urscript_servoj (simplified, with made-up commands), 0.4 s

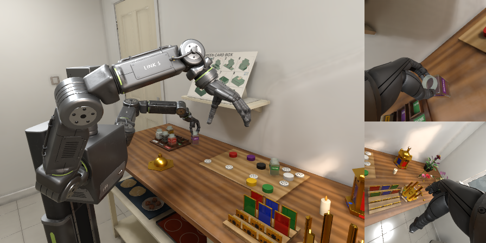R joints 151 15 -130 65 126 -73 36, 567 -107 1299, 0 0 -100, 100 0 0, 81, tips 13 -10 103, 18 89 104, 3 90 105, -11 90 102, -24 88 86. L joints 62 114 -70 95 75 -55 46, 323 690 981, 0 0 -100, -58 -81 0, 30, tips 14 -15 105, 20 -58 105, 6 -57 104, -8 -35 47, -18 -35 43. Torso joints 671. Base. Camera 597 -741 1491, -23 93 -29, 97 22 -5
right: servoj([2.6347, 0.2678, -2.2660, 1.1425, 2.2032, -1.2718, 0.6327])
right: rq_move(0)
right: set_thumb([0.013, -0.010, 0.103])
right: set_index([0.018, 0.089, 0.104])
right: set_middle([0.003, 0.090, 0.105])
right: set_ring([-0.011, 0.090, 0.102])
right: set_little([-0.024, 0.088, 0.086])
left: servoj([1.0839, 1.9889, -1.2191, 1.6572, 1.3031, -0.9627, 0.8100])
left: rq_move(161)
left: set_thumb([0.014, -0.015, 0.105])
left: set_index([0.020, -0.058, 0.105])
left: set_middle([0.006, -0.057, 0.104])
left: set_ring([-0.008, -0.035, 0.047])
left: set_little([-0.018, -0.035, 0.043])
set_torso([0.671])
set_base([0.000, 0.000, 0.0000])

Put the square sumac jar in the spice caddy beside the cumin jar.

right: servoj([2.6343, 0.2687, -2.2668, 1.1450, 2.2022, -1.2698, 0.6337])
left: servoj([1.1261, 2.0718, -1.3190, 1.4690, 1.3574, -0.9486, 0.7712])
left: rq_move(209)
left: set_thumb([0.015, -0.032, 0.102])
left: set_index([0.019, -0.047, 0.103])
left: set_middle([0.005, -0.052, 0.102])
left: set_ring([-0.008, -0.035, 0.048])
left: set_little([-0.018, -0.034, 0.043])
set_base([0.000, 0.000, 0.0001])
